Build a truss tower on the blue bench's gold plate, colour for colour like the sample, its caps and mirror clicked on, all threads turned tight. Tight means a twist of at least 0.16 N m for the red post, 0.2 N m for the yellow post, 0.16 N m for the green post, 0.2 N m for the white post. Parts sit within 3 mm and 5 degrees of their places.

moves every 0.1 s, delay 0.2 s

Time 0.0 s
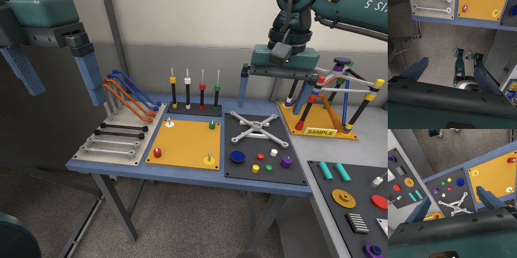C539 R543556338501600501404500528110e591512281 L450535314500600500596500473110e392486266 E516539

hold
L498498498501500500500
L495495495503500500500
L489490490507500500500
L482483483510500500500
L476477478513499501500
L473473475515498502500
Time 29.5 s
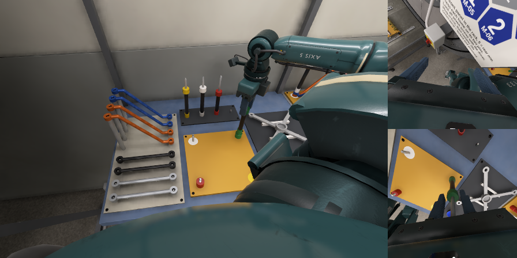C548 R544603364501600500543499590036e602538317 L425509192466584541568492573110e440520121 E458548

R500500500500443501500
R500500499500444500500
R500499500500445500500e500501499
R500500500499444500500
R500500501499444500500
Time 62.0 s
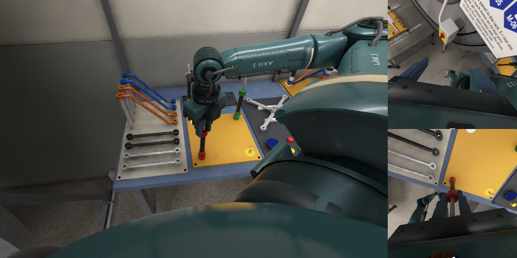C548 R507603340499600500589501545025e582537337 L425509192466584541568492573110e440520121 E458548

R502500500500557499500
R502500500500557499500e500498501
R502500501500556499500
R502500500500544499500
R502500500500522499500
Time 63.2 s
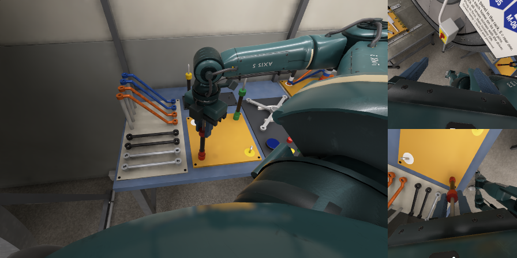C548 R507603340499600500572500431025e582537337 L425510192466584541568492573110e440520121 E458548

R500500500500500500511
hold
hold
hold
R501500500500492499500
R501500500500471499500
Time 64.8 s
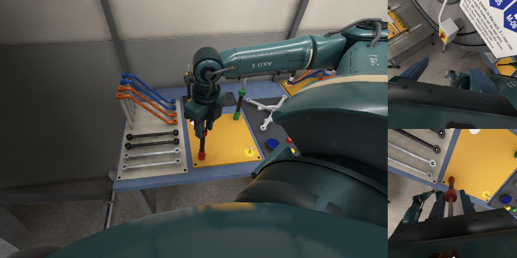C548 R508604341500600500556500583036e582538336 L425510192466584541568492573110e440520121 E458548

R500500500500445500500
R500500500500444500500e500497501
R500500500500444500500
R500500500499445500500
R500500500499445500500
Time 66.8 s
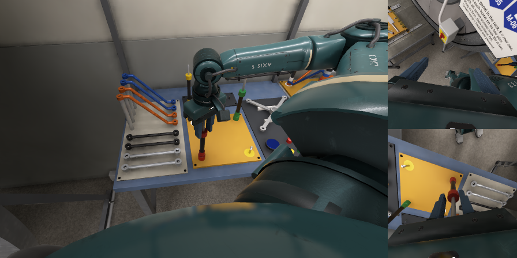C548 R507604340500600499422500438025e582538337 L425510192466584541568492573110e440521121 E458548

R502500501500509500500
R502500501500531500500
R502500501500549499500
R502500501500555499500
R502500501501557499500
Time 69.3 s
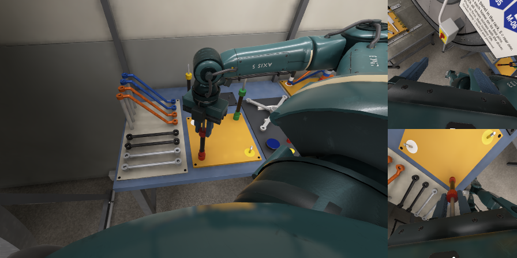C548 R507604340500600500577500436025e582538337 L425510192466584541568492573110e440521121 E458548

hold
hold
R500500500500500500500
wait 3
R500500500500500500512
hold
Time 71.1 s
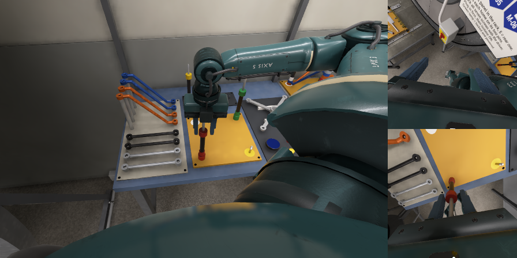C548 R508604341500600499598500520037e582539336 L425510192466584541568492573110e440521121 E458548

R500500500500444500500e501497501
R500500500499445500500
R500500500499444501500
R500500500500444501500
R500500500500444501500
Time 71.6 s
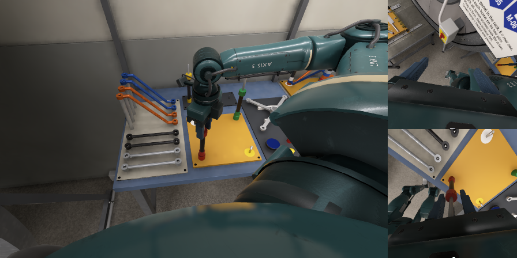C548 R508604340500600499532501595037e582538337 L425510192466584541568492573110e440521121 E458548

R500500500500444500500
R500500500500445500500
R500500500500445500500e499498501
R500500500500444500500
R500500500500444500500
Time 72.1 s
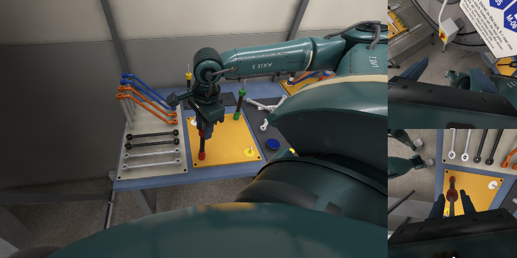C548 R508604340500600500435501576037e582538336 L425510192466584541568492573110e440521121 E458548

R500500500499444500500
R500500500499444500500
R500500500500445501500
R500500500500445501500e500496501
R500500500500449500500
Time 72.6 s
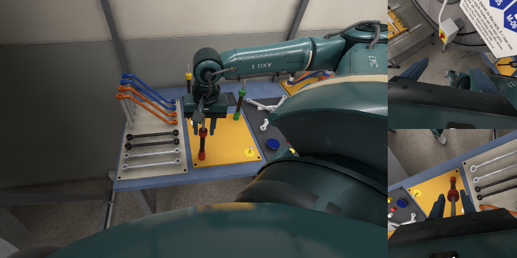C548 R508604340500600499402500482037e582539336 L425510192466584541568492573110e440521121 E458548

R500499500500470500500
R500500500500489500500
hold
hold
R500500500500500500464
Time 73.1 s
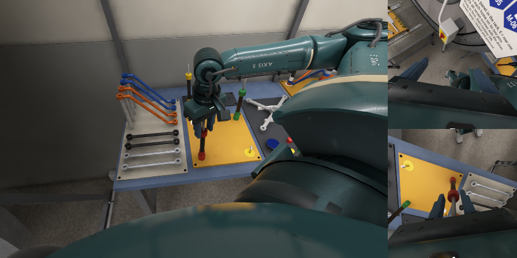C548 R508604340500600500421500438037e582538336 L425510192466584541568492573110e440521121 E458548

hold
hold
hold
R502500501500506499500
R502500501500525499500
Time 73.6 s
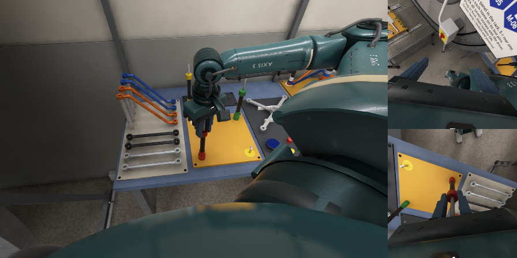C548 R507604340500600499421499438025e582538337 L425510192466584541568492573110e440521121 E458548

R502500501500544499500
R502500501500553499500
R502500501500554499500
R502500501500555499500
R502500501500555499500
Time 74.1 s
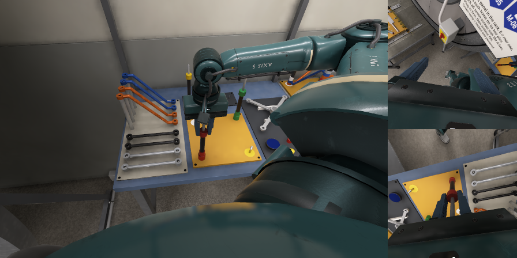C548 R507604340499600499400499507025e582538337 L425510192466584541568492573110e440521121 E458548

R502500501500556499500
R502500501500555499500
R502500501500555499500e500498501
R502500501499555499500
R502500501499556499500
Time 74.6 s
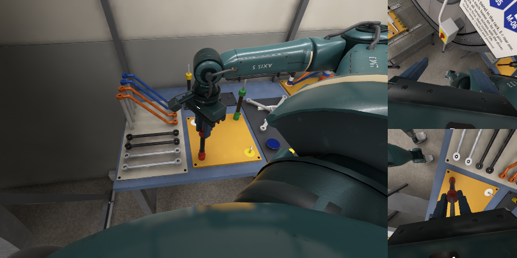C548 R507604340499600500452500588025e582538336 L425510192466584541568492573110e440521121 E458548

R503500501499556499500
R503500501500555499500
R502500501499556499500
R502500501499556499500e499498501
R502500501500555499500
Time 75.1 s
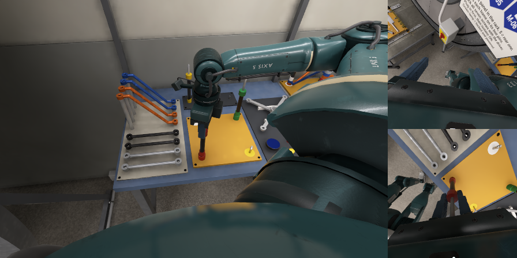C548 R507604340499600500549500587025e582539336 L425510192466584541568491573110e440521121 E458548

R502500501500555499500
R502500501500555499500
R502500501500555499500
R502500501500556499500
R502500501499555499500
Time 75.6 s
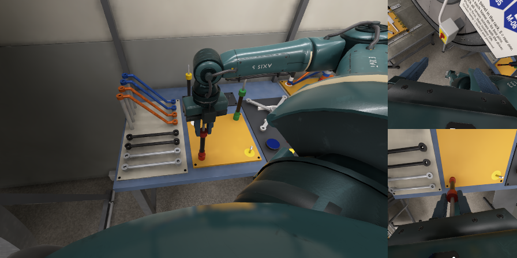C548 R507604340499600500600501505025e582539336 L425510192466584541568492573110e440521121 E458548

R502500501499552499500
R502500501500539499500e501497501
R502500501500526499500
R502500501500513499500
hold
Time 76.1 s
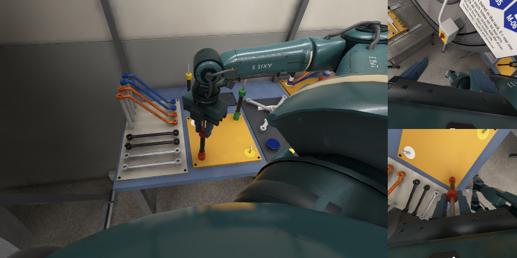C548 R507604340500600500575500434025e582538337 L425510192466584541568491573110e440521121 E458548

hold
R502500500500502499515
hold
hold
R500500500
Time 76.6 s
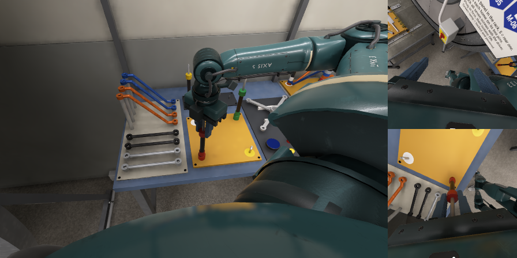C548 R508604340500600500572500431035e582538336 L425510192466584541568492573110e440521121 E458548

R499498500
R500490500
R500479501
R500462503
R500451506500501500500
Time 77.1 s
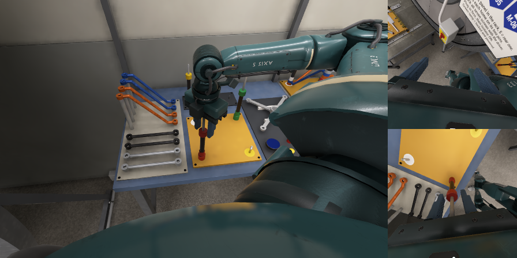C548 R508599341500600500572499430040e582538336 L425510192466584541568492573110e440521121 E458548

R501453512500503500500
R500465520500505499500
R498486532500508499500
R495506542500511500500
R489520549500514500500
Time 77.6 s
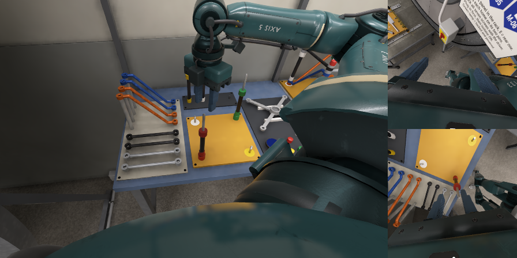C548 R507580350501600500566499425040e581534337 L425510192466584541568492573110e440521121 E458548

R482526552500516500500e474503515
R472530549501518500500e464503518
R463531542501519500500e455506518
R454530532501519500500e450508516
R448530523501519500500
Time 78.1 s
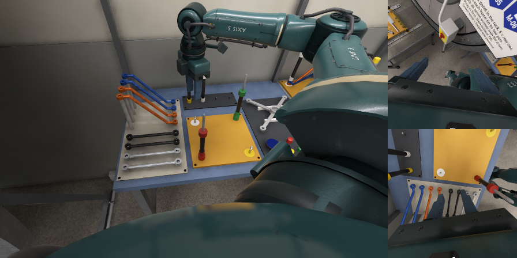C548 R496593375501600499541499409040e564537345 L425510192466584541568492573110e440521121 E458548

R445528513501517500500
R445526505501515501500
R454524500501512501500
R467523498501508500500
R483519498
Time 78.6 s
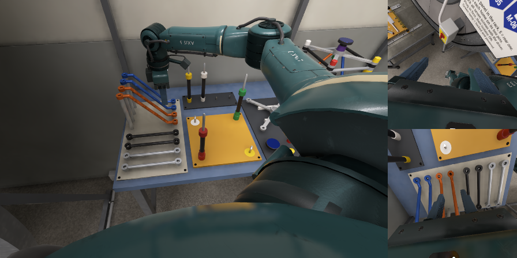C548 R469607382501600499513499401040e536543349 L425510192466584541568492573110e440520121 E458548

R494514499
R499508500
hold
hold
hold
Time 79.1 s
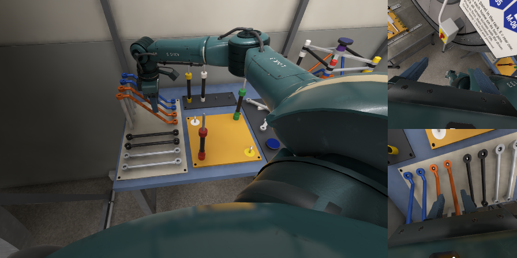C548 R465614381501600500510500400040e530546348 L425510192466584541568492573110e440520121 E458548

hold
R500506500500500501496
R499512499
R498520499500499500500
R497523499500498500500
R498519498
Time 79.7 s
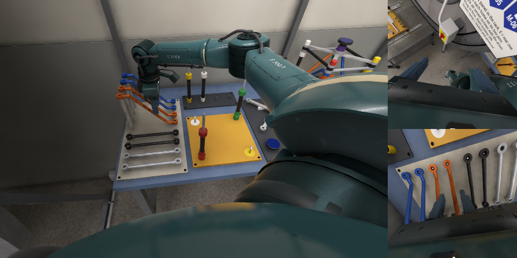C548 R464617381500600500510500401036e530548348 L425510192466584541568492573110e440520121 E458548

R498511499
R499506499500500501500
hold
hold
hold
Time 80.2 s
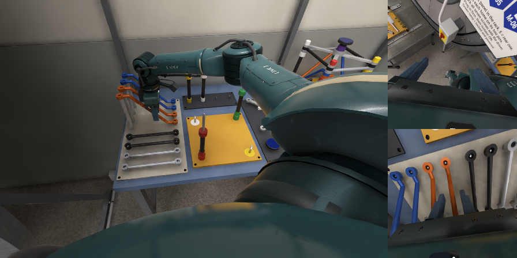C548 R464625381500600500512500401036e529551347 L425510192466584541568492573110e440520121 E458548

hold
R500500500500500500464
hold
hold
hold
hold
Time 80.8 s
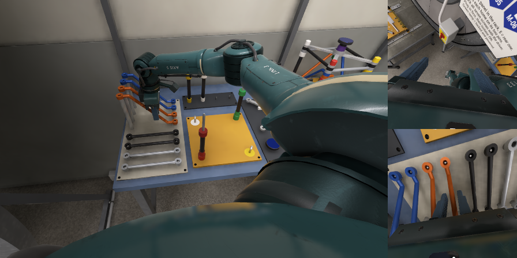C548 R463624381500600500512500401015e529551347 L425510192466584541568492573110e440520121 E458548

hold
R500496500
R500489500
R506482497
R517478492
